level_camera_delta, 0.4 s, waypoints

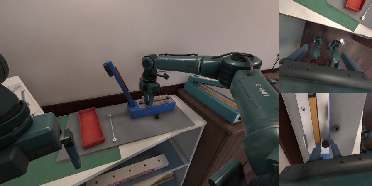R 46 355 518, -1 100 1, 48 2 -88, 32. L -183 248 113, 0 100 0, 87 0 49, 110. Base. Camera 451, 0 51 86, 100 0 0

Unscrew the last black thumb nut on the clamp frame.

R500499500499573502486 L500500500 B500500500
